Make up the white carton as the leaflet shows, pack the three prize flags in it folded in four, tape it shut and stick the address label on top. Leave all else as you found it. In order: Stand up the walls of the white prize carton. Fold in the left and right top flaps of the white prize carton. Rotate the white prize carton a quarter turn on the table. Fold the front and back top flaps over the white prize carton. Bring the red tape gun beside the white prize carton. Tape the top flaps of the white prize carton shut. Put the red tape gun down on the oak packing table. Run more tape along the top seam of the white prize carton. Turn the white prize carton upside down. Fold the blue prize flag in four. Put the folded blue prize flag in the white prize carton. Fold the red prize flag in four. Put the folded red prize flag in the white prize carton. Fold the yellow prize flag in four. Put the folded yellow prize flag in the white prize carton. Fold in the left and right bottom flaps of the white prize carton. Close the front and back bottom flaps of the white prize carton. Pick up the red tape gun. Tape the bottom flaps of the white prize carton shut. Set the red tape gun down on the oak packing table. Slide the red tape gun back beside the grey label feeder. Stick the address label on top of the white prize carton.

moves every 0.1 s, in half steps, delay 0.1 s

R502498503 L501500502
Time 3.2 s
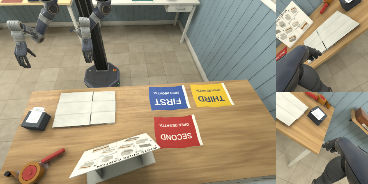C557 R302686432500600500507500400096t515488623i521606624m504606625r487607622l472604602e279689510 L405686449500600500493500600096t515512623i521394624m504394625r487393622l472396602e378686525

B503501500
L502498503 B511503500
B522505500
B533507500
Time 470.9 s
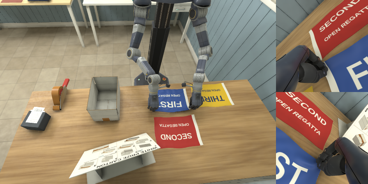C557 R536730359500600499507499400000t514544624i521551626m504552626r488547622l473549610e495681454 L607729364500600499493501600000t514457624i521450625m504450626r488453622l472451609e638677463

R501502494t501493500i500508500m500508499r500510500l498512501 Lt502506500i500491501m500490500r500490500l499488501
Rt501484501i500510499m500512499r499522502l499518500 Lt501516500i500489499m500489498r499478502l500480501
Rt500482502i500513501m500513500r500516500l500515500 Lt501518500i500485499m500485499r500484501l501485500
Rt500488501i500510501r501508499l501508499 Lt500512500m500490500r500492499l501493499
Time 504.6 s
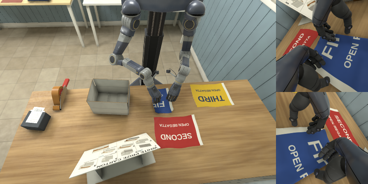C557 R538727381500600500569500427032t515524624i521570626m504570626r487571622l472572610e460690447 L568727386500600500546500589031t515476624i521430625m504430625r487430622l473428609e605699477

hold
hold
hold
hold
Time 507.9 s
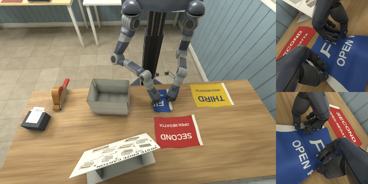C557 R539733381500600500568500427008t515536625i521562626m504555626r487550622l472552610e462691450 L567733386500600499546501589007t515464625i521444626m504438625r487448622l472447610e600699481

Rt500506500m500499500 Lt500495500i500504499
R497502502t500507500 Lt500494500i499502499
Rt500507499 Lt500493499i500498500
Ri500499500m500498499r500503500l500503500 Lt500494499i500501500r500498500l500498500
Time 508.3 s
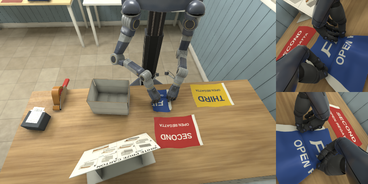C557 R539733381500600500568500427002t515540625i521561625m504553626r487548621l472549609e462691450 L567733386500600499546500589000t515460625i521451625m504438625r487453622l473451610e600699481

Rt501508497i500496499m500496499l500504500 Lt501492497i500505498m500502499r500499500
Rt502513495i500493498m500494498 Lt502487495i499509497m500503499
Rt502516493i500492497m500494497 Lt502484493i499511495m500504498
L501502502i499510496m500504499
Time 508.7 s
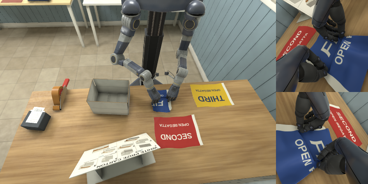C557 R539733381500600500568500427000t515542625i521559625m504553626r487550621l472552609e462691450 L567733386500600500546500589000t513456624i521451625m504439625r487452622l473449610e600699481

hold
Ri499494498m501494498
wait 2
R498484501 L501482502
R498464501 L501464502
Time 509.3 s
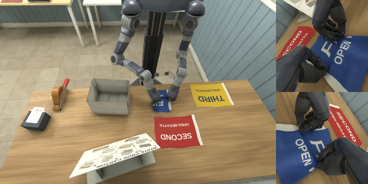C557 R538733381500600501568501427000t515542624i521558625m504553626r487551621l472552609e462691450 L567733386500600500546500589000t513455623i523451625m504440625r487452622l473449610e600699481

R500454500 L501454502t504489496
R501454502 L500454503
R502452503 L500454503
R500452503 L500454503l500501500
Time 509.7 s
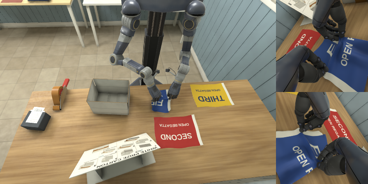C557 R538723381500600500568501427000t515542624i521558624m504554626r487551621l472552609e461690447 L567723386500600500546500589000t512452622i523452625m504442624r487452622l473449610e606699476

R500454503 L500454503
R501456502 L501456502i498505497r500498500l500498500
R501456502e492484473 L501456502
R500456503e492482473 L500454503
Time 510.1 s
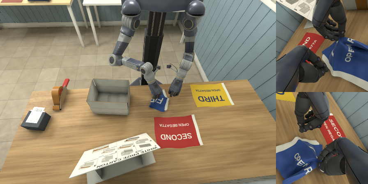C557 R538713381500600501568501427000t515542624i521558624m504554626r487551621l472552609e460687442 L567713386500600500546500589000t512452622i522452625m504442624r487451622l473449610e613697470

R498454501e495482474 L500456503t504494498i499504498m501500500
R501454502e497482472 L500456500t504501501i499501500m500499501
R501454502e498482471 L498454501t503502500i500501500m500499500
R500458503e498484474 L500458503
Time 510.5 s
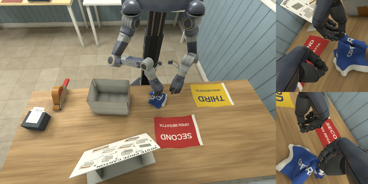C557 R538703381500600500568501427000t515542624i521558624m504554626r487551621l472552609e459683436 L567703385500600500546500589000t511452623i522449625m504441625r487450622l473447610e618694462

R500474503 L500474503
Lt503500500
hold
Li500501500
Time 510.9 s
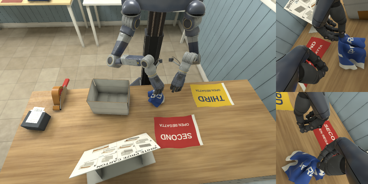C557 R538698381500600501568501427000t515542624i521558624m504554626r487551621l472552609e459681433 L567698386500600500546500589000t511454622i522450625m504440625r487450622l473447610e620691457

hold
hold
hold
R500500500
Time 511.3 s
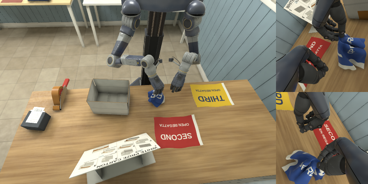C557 R538698381500600501568501427000t515542624i521558624m504554626r487551621l472552609e459681433 L567698386500600500546500589000t512454622i522450626m504440625r487450622l473447610e620691457

hold
hold
hold
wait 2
R522482503 L531492504t502501500i501500500m500499500r500499500l500499500
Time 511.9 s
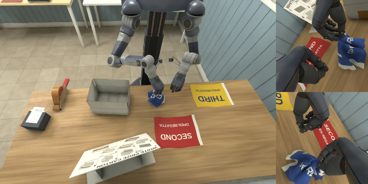C557 R538698381500600501568501427000t515542624i521558624m504554626r487551621l472552609e459681433 L567698386500600500546500589000t512454622i522450626m504440625r487450622l473447610e620691457

R546466505 L562484505t502510502i501491502m500494501r500491501l499492501e520498520
R555460506 L574482509t502524502i502478502m500485501r500477501l498483501
R554462504497502500500 L574482509t502531501i501472501m500482501r500474500l500475500
R554466504 L570482509i499481500m500486500r501483499l500483500
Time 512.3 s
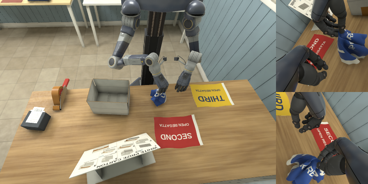C557 R546693381500600501568501427000t515542624i521558624m504554626r487551621l472552609e464677425 L578696386500600499546500589012t513464624i524441627m504433625r487440623l471439611e623691461

R555472506 L569480508502500499500i498488498r500490499l501489499
R558482506 L569480508l501494499
R562492505e544478469 L570482507i499497499
R565498506e545478473 L570482507t501500501i499500500
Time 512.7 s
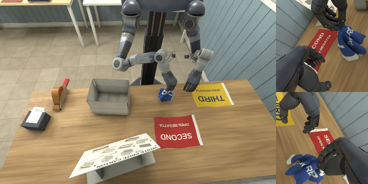C557 R559687382500600500568500426000t515542624i521558624m504554626r487551621l472552609e474672416 L594691388500600500546500589052t514487624i522420626m504420625r487420622l472419610e627690465

R562500505 L569482508i499500500
R552510506 L569482508e529484508
R538520506 L562484508e530484507
R508536504 L525496506500502500500e512494503
